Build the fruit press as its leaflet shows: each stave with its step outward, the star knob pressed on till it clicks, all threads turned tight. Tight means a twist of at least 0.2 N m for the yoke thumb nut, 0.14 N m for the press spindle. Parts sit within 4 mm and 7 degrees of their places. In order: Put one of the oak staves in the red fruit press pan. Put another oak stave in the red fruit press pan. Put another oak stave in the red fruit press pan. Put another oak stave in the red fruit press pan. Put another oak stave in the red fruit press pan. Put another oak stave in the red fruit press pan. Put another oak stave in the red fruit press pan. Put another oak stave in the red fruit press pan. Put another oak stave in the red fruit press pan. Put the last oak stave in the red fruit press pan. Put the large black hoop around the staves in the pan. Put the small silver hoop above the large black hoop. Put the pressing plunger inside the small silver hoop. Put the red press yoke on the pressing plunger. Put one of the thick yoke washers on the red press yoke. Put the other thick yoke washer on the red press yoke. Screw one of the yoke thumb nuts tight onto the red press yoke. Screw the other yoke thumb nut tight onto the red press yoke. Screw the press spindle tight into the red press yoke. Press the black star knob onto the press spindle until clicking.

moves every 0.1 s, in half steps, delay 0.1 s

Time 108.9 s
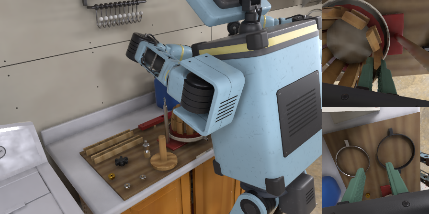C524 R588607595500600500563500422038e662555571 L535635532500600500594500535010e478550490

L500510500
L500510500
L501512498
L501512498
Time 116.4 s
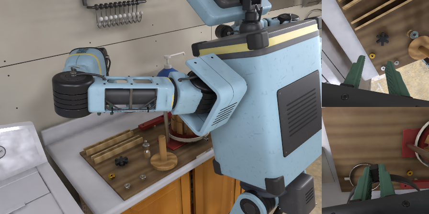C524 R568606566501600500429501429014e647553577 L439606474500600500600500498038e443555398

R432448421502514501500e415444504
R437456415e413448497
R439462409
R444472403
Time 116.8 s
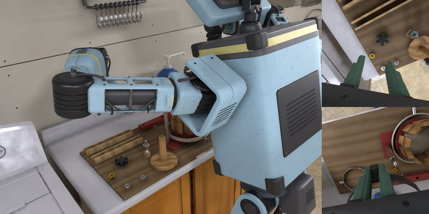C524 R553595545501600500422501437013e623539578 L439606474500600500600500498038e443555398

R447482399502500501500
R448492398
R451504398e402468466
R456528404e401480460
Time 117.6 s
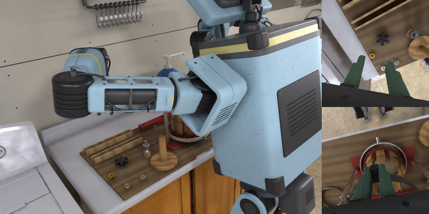C524 R536607508501600499422500437013e586533567 L439606474500600500600500498038e443554398

R497590498503500502500
R500564503
R502536501e490512500
R502514501e496500499
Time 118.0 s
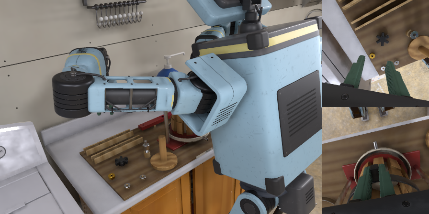C524 R535624507501600499422500437013e577543567 L439606474500600500600500498038e443555398

R500504503e498498499
Re501496498
hold
hold
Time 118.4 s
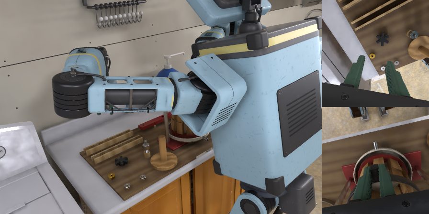C524 R535625507501600500422500437013e577543566 L439606474500600500600500498038e443555398

hold
R497510500503500502500
R497526500
R496538502
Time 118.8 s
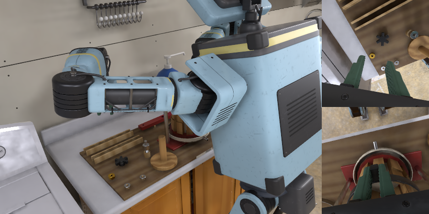C524 R534628507500600500422500437013e576545566 L439606474500600500600500498038e443555398

R498544503503500502500
R496540502
R497532500
R499522502
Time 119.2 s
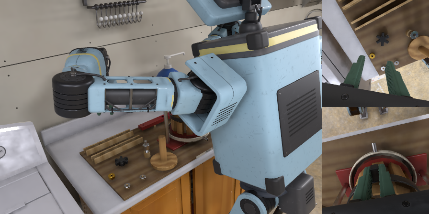C524 R534637508500600501422500437013e574550566 L439606474500600500600500498038e443555398

R499514502
hold
hold
hold
R500512500
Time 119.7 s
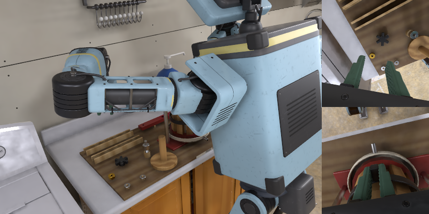C524 R534639508500600501422500437013e573552566 L439606474500600500600500498038e443555398

R500528500
R500540500e488522499
R500544500e488524499
R502540501e490522497
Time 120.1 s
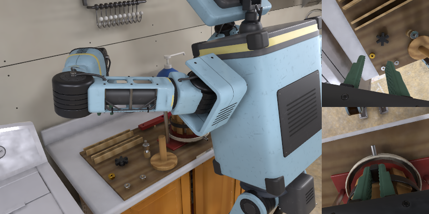C524 R534646508500600501422500437013e571557566 L439606474500600500600500498038e443555398

R500528500e494516498
R499518502e497510498
R500510500e497506498
R500506500e497502500
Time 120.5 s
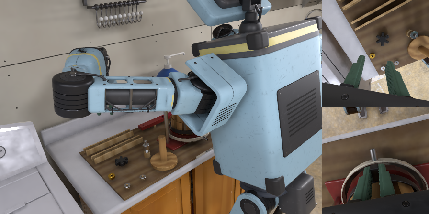C524 R534652508499600502422500437014e570560565 L439606474500600500600500498038e443554398

Re499502502
R502500501498500499500
hold
hold
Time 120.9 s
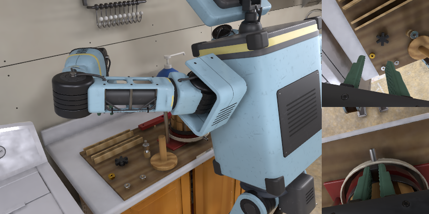C524 R534652508498600502422499437013e570560565 L439606474500600500600500498038e443555398

R500502500498500499524
hold
hold
hold
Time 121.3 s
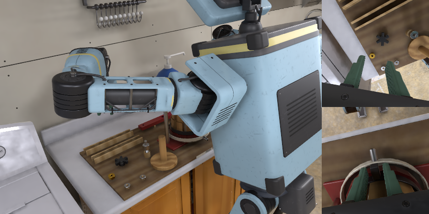C524 R534652508498600501423499437035e570560566 L439606474500600500600500498038e443555398

hold
hold
R500478500500498500500
R502452501500492500500
R507418508500484500500e525440504
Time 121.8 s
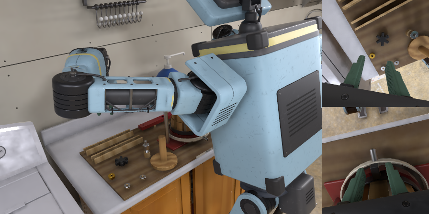C524 R534649508498600501423499436037e571557566 L439606474500600500600500498038e443555398

R515396517498478499500e546426513
R527394537498472499500
R544410557498468499500
R559440577498466499500
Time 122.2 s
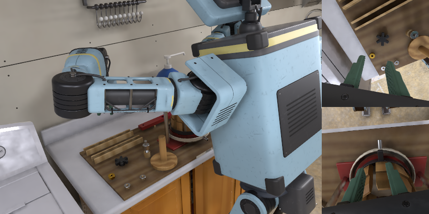C524 R538628514499600501436499423037e587543571 L439606474500600500600500498038e443555398

R569470590498464499500
R569492600498462499500e634508534
R562502605498460499500
R554508606500460500500
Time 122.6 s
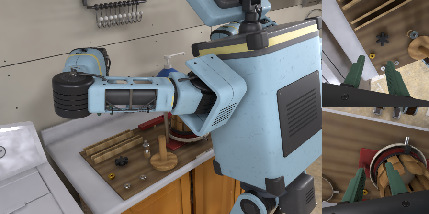C524 R552622534499600500459499409037e615544579 L439606474500600500600500498038e443555398

R549512610500460500500
R542514615500458500500
R538516617500458500500e579524494
R535518617500458500500e560520491
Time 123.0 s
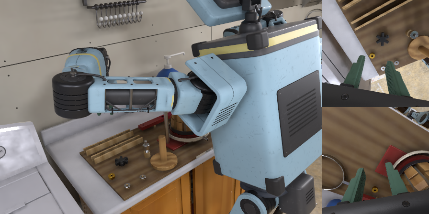C524 R561624556499600499485499401037e633550580 L439606474500600500600500498038e443555398

R530518618502458501500e545518492
R527518621502460501500
R525520619503460500500
R525526619503462500500
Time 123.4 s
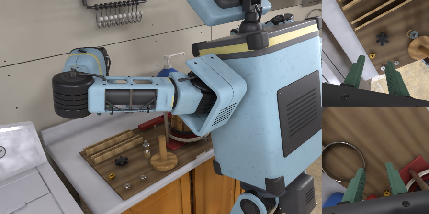C524 R569629585499600499518499402037e645555578 L439606474500600500600500498038e443555398

R524530618502464501500
R524538615502466501500
R520548610503468500500
R517564592503474500500e462526513
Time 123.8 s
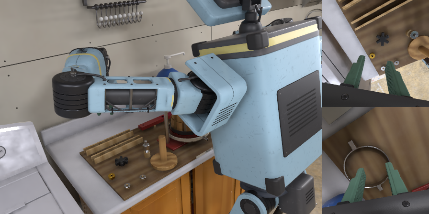C524 R574635607500600499540499409037e644559579 L439606474500600500600500498038e443555398

R511574567502478501500
R504562537503486500500
R499540512503494500500
R497518500
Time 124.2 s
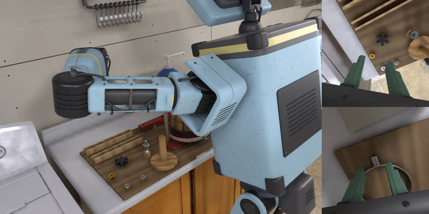C524 R577650622500600500555500416037e636566581 L439606474500600500600500498038e443555398

hold
hold
hold
R496518499500496500500
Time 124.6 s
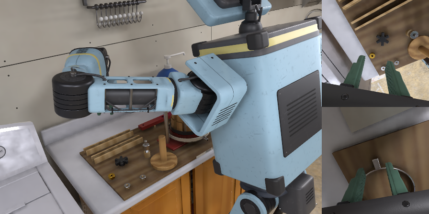C524 R577651622500600500555500416037e636566581 L439606474500600500600500498038e443555398

R492534497499492502492
R492546494499490502500
R494546495500492500500
R497542498
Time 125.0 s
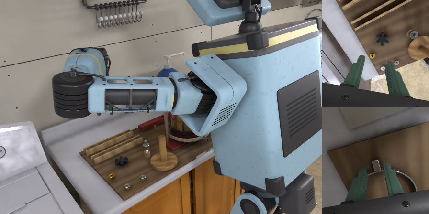C524 R576659621500600500559500420029e633571582 L439606474500600500600500498038e443555398

R498534499
R500518500
R500506500
hold
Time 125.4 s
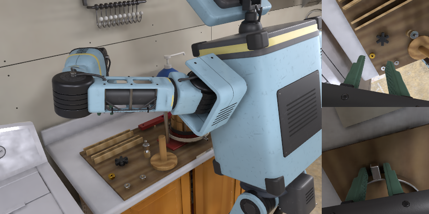C524 R575665621500600500560500420029e632573582 L439606474500600500600500498038e443555398

R500500500500500500470
hold
hold
hold
